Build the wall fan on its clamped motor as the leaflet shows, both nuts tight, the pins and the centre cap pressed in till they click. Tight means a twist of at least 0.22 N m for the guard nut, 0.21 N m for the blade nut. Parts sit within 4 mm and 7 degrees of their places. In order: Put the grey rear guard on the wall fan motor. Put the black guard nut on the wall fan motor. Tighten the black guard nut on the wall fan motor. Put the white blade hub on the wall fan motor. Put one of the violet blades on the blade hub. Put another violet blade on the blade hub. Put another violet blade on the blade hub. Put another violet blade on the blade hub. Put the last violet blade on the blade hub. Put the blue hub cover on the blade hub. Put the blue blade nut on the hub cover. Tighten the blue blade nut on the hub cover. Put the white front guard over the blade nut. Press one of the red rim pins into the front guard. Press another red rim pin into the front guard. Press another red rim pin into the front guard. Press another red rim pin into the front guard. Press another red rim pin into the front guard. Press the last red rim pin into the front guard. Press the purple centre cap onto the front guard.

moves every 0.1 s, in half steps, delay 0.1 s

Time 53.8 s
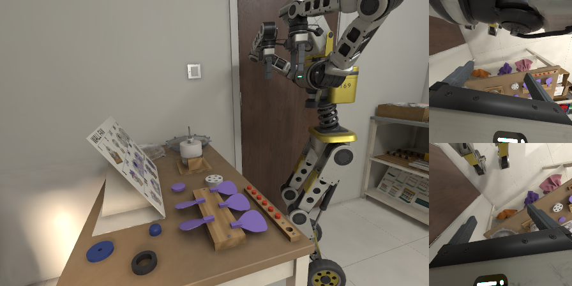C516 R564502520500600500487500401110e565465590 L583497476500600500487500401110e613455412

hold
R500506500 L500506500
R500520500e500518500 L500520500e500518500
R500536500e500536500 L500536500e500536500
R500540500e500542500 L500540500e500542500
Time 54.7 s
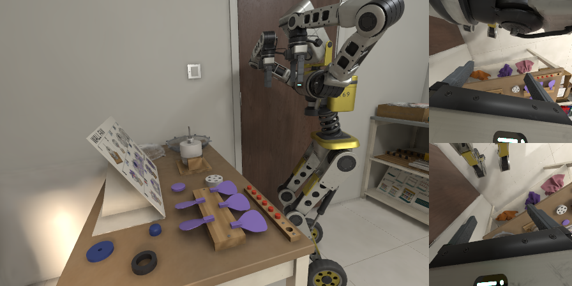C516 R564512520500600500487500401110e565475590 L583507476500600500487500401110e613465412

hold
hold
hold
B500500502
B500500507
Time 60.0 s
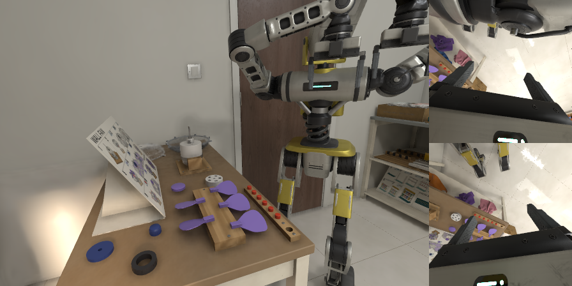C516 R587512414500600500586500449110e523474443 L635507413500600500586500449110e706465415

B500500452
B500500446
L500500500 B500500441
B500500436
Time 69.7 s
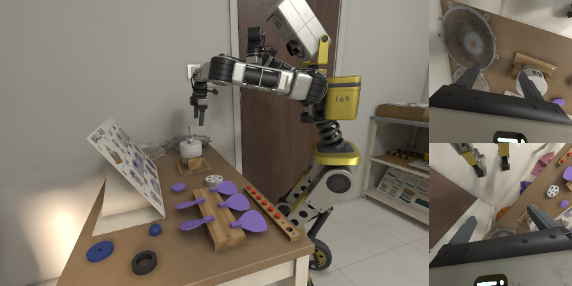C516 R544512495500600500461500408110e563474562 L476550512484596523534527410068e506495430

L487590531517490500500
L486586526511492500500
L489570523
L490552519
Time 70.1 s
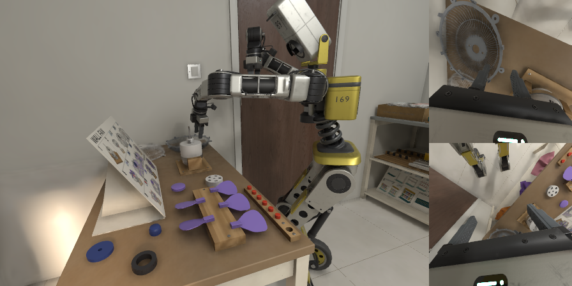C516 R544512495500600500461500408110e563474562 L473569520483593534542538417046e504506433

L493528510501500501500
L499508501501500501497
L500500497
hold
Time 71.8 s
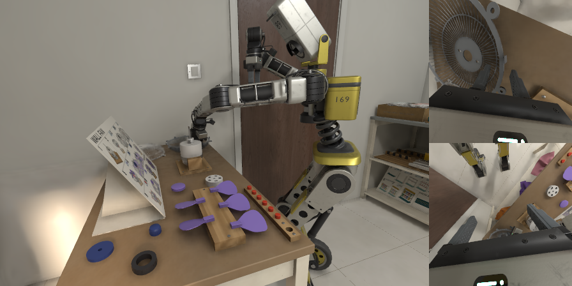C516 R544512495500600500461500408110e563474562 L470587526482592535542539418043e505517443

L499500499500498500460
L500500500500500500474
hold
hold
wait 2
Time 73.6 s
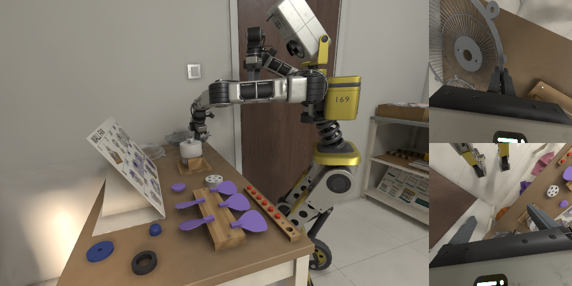C516 R544512495500600500461500408110e563474562 L470579526482592534542538418005e504513441

hold
hold
Re499500499 L500472500e500478497
L500444494
L504428476
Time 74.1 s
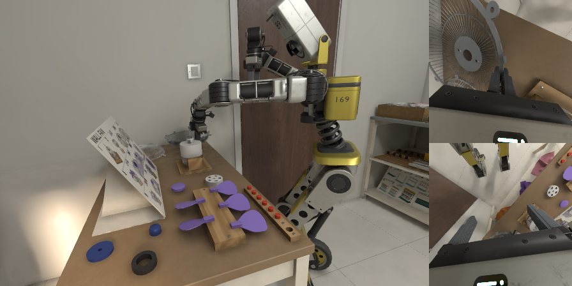C516 R543512495500600500461500408110e563474562 L470576527482592534542538418005e504511442

L509424456
L510422446
L511426439
L513428437e511462436
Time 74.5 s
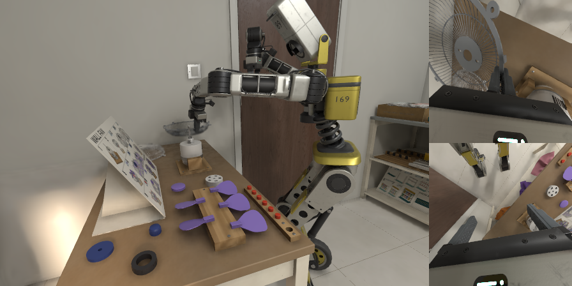C516 R544512495500600500461500408110e563474562 L471560518482592534542539418005e504502431

L511428436e516462437
L511430433
L513434429
L514442425
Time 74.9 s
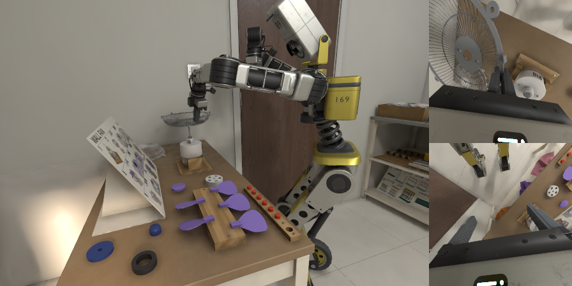C516 R544512495500600500461500408110e563474562 L474544504482592534542539418005e508495417

L514450419
L517466413
L516480408
L518490406e544512423
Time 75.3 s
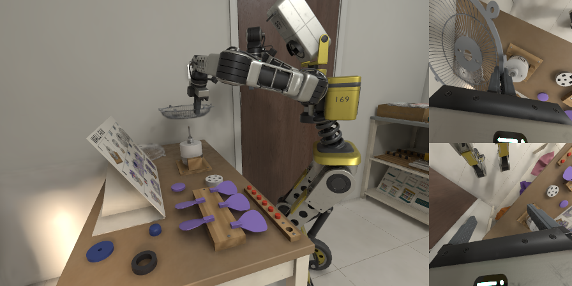C516 R544512495500600500461500408110e563474562 L477534486482592534542539418005e514494401

L518498406e549518423
L518504409e549524431
L515508418e547524442
L513512435
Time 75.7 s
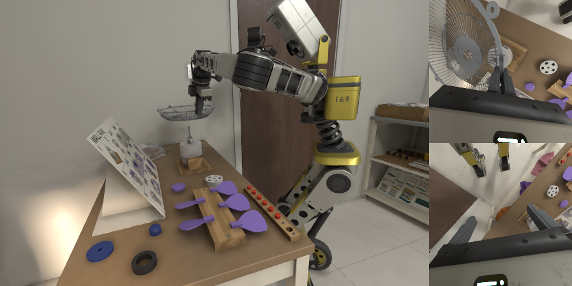C516 R544512495500600500461500408110e563474562 L481533466482592535542539418005e524498384

L509516453
L504510476
L501502493
hold
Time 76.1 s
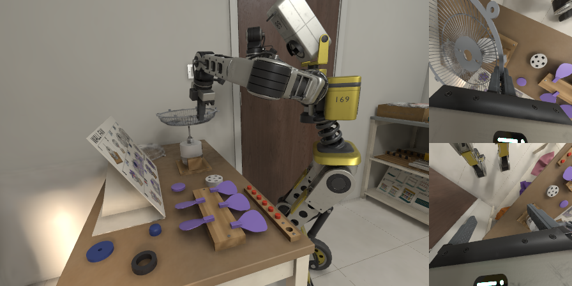C516 R544512495500600500461500408110e563474562 L483535455482592534542539418005e531502377

L500500500
L499502499
L499514499501500501500
L500528497503500503500
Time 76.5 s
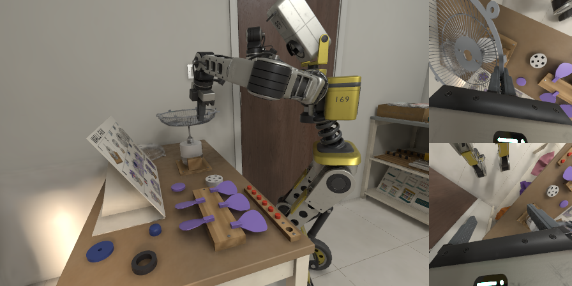C516 R544512495500600500461500408110e563474562 L483536454482592534542539418005e531502377

L501542499
L500550500
L499548501
L500540500
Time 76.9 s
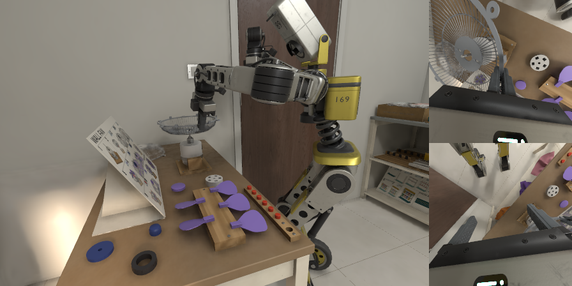C516 R544512495500600500461500408110e563474562 L483547454482592535542539418005e532505375

L501522499
hold
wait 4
L499498501
hold
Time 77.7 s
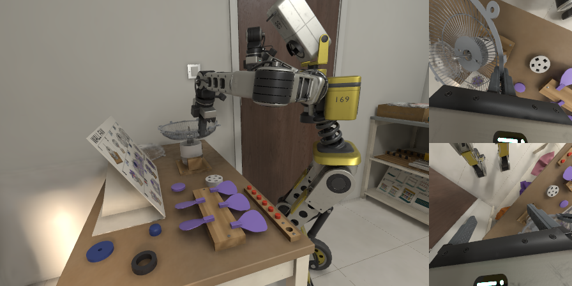C516 R544512495500600500461500408110e563474562 L483550454482592535542539418005e532506375

hold
hold
L501504501
L501512501501502499500
L500518500
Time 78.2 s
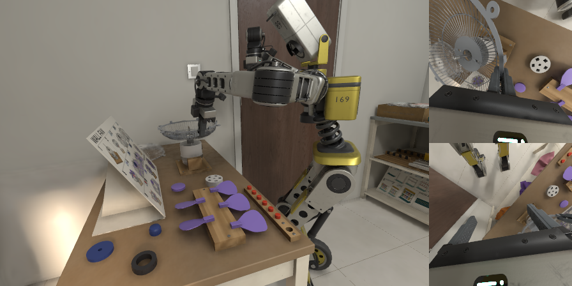C516 R544512495500600500461500408110e563474562 L483550454481592535542540418005e532506375

L500520500
L501520501
L500520500
L500518500
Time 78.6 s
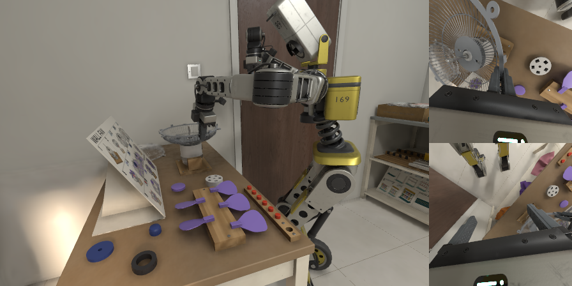C516 R544512495500600500461500408110e563474562 L483555454482592535542539418005e532507375

L500516500
L501510501
hold
hold
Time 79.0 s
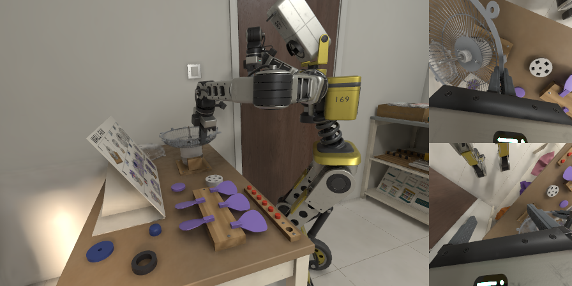C516 R544512495500600500461500408110e563474562 L483558455482592535542539418005e532508375

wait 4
L501500499
hold
hold
hold
L500500500500500500531
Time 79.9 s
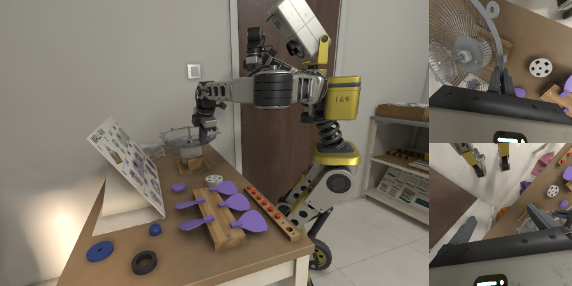C516 R544512495500600500461500408110e563474562 L483559454482592535542539418005e532508375

hold
hold
hold
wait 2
L500474500
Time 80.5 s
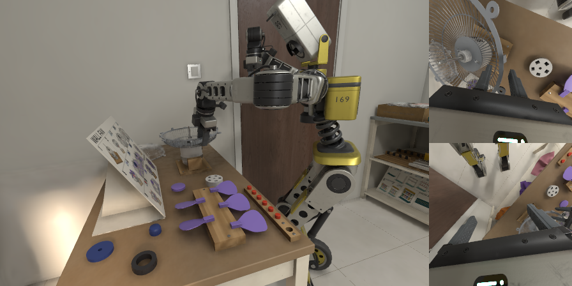C516 R544512495500600500461500408110e563474562 L483559454482592535542539418036e532508375

L498450496497500500500
L494446472494504503500
L487458444490508504500
L480482417489508506500
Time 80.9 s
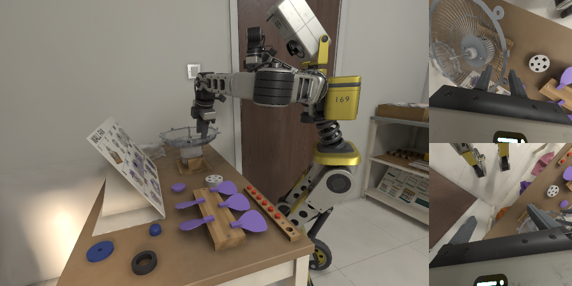C516 R544512495500600500461500408110e563474562 L483550452482592534540538417036e533507374

L475506402487508507500
L475524396487508507500
L475530399487508507510
L475534399486510506500
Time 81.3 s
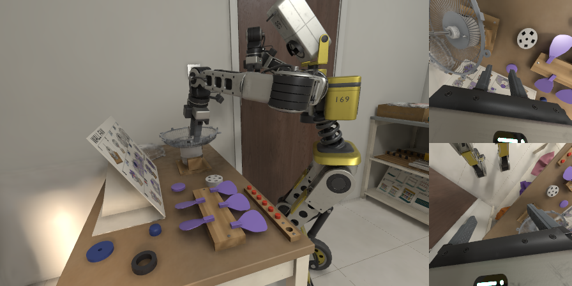C516 R544512495500600500461500408110e563474562 L477551428478594526532532411036e544510367

L475536399486510506511
L477536397487508507500
L477534397487508507511
L475534399487508507500
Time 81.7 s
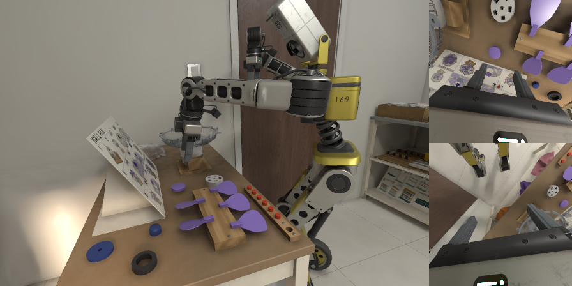C516 R544512495500600500461500408110e563474562 L472558409476595519525525407057e549512365

Re500500500 L474534400487508507500e513510495
L475534399486508506500e508510497
L475534399487508507500
L477536400487508507500
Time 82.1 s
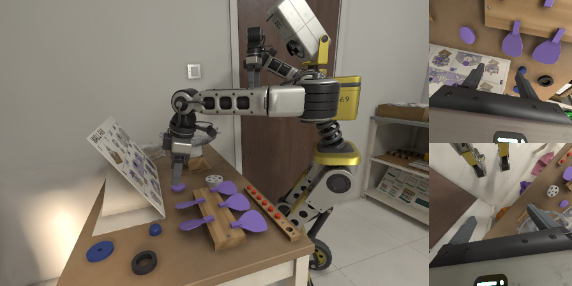C516 R544512495500600500461500408110e563474562 L466565386472595512518518403068e552514363

L475534399487508507500
L475534399486508506500
L474534400486508506500
L474534403487508507500
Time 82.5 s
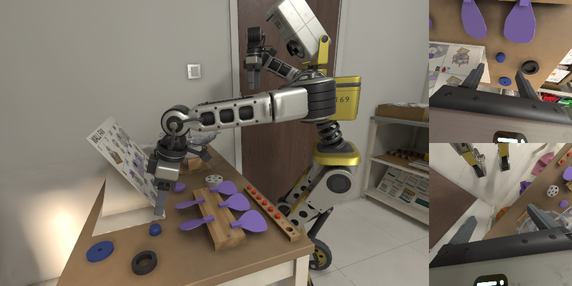C516 R544512495500600500461500408110e563474562 L460574361467594504510508401068e548513365

L475534407487508507500
L482536430492506506500
L489534459494504503500
L494520483
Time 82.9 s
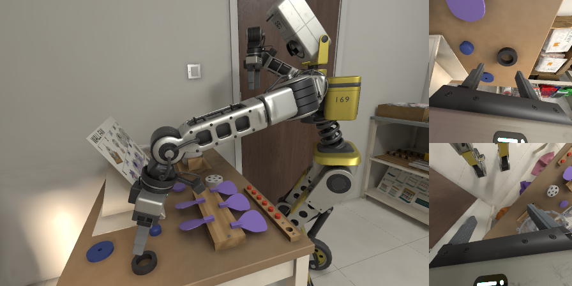C516 R544512495500600500461500408110e563474562 L456581344464593500505502400068e542513368

L496506496499500501500
hold
hold
L497500503
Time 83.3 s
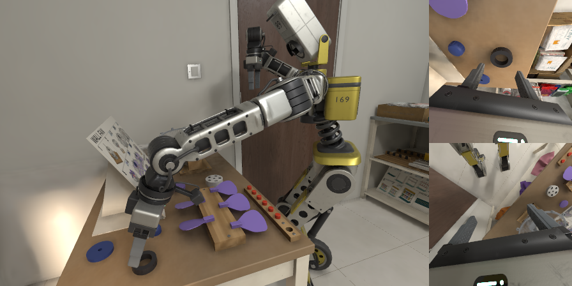C516 R544512495500600500461500408110e563474562 L455584341463593499504500400068e539514370

hold
L499510501
L501532501
L499540501499500501500e487504507
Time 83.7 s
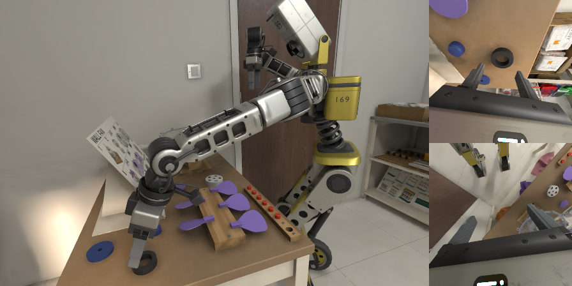C516 R544512495500600500461500408110e563474562 L455585342463593499504500400068e539514370

L500534500e487502507
L500520500
hold
hold
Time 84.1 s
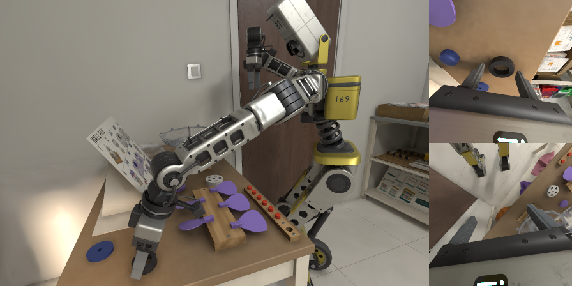C516 R544512495500600500461500408110e563474562 L455592342462593498504499400068e536515372

hold
L500500500500500500460
L499500501500500500460
L500500500500500500460
L500500500500500500490
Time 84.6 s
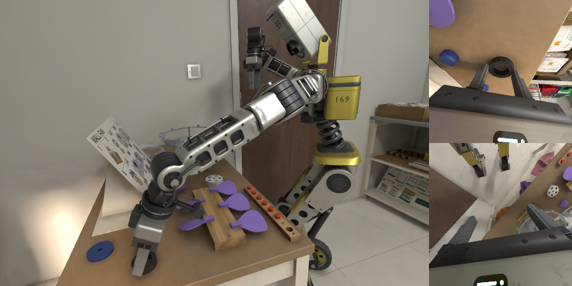C516 R544512495500600500461500408110e563474562 L455592342462593498504499400050e536515372

L500500500500500500490
L500500500500500500490
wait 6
L499500501
hold
hold
hold
L499476510500498500500
L502454524501496499500
